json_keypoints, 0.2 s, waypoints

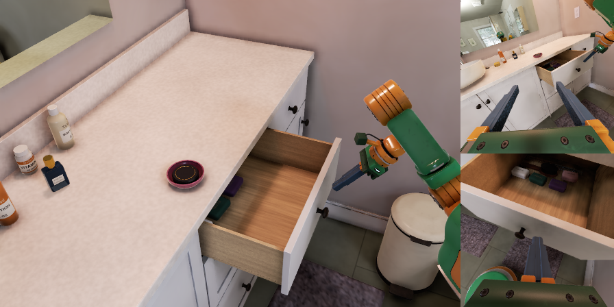R 181 -430 118, 59 -22 -77, -36 -93 -1, 0. L 333 86 296, 39 -89 -21, -91 -36 -18, 80. Camera 623 288 918, -16 -75 -64, -97 24 -4
{"right": {"points": [110.1, -403.4, 210.7, 185.0, -420.9, 118.0, 177.7, -439.5, 117.8]}, "left": {"points": [285.3, 193.1, 321.1, 287.0, 67.7, 286.7, 378.4, 103.8, 305.1]}}

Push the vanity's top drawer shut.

{"right": {"points": [110.2, -403.4, 205.8, 183.8, -421.2, 112.2, 176.3, -440.2, 112.1]}, "left": {"points": [284.8, 193.1, 320.9, 286.6, 67.7, 286.7, 378.0, 103.8, 305.2]}}
